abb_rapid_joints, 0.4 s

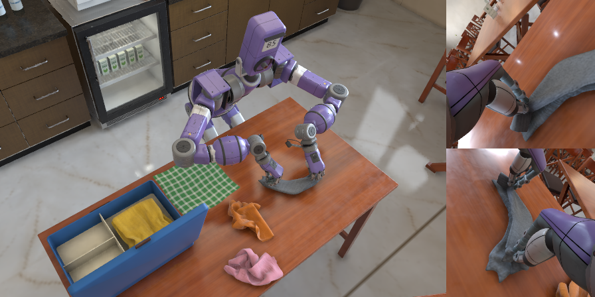R joints 117 61 -83 128 66 -67 39, 474 -144 45, -8 -5 -100, 85 51 -10, 0, tips 14 37 125, 20 50 126, 4 49 125, -13 47 121. L joints 118 27 -86 107 44 -83 62, 574 17 44, 7 16 -98, -96 28 -2, 0, tips 15 -38 126, 22 -51 126, 5 -51 126, -13 -47 122. Torso joints 261. Base. Camera 1143 -976 1486, -50 41 -77, 61 80 3
T_ROB_R: MoveAbsJ [116.6,61.3,-82.6,128.4,66.0,-67.0,39.5], vmax, fine, tool0;
T_ROB_R: g_MoveTo 0.0;
T_ROB_R: Set_thumb [14.0,37.3,125.0];
T_ROB_R: Set_index [20.4,50.4,125.6];
T_ROB_R: Set_middle [3.8,49.3,125.4];
T_ROB_R: Set_ring [-12.9,46.6,121.2];
T_ROB_L: MoveAbsJ [118.0,26.8,-86.0,106.8,44.3,-83.0,61.5], vmax, fine, tool0;
T_ROB_L: g_MoveTo 0.0;
T_ROB_L: Set_thumb [14.7,-37.6,125.6];
T_ROB_L: Set_index [22.0,-50.7,125.8];
T_ROB_L: Set_middle [4.6,-50.7,126.1];
T_ROB_L: Set_ring [-12.6,-47.2,121.7];
Set_torso [261.0];
Set_base [0.0,0.0,0.0];

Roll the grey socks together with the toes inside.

T_ROB_R: MoveAbsJ [114.9,60.5,-83.6,129.9,63.1,-67.0,42.1], vmax, fine, tool0;
T_ROB_R: g_MoveTo 0.3;
T_ROB_R: Set_thumb [15.8,52.2,120.3];
T_ROB_R: Set_index [19.7,40.1,121.9];
T_ROB_R: Set_middle [4.2,45.9,123.6];
T_ROB_R: Set_ring [-12.9,46.5,121.1];
T_ROB_L: MoveAbsJ [115.9,28.8,-87.3,108.7,42.4,-80.2,63.7], vmax, fine, tool0;
T_ROB_L: g_MoveTo 0.3;
T_ROB_L: Set_thumb [15.9,-54.5,120.0];
T_ROB_L: Set_index [19.7,-41.0,121.5];
T_ROB_L: Set_middle [4.8,-45.4,123.4];
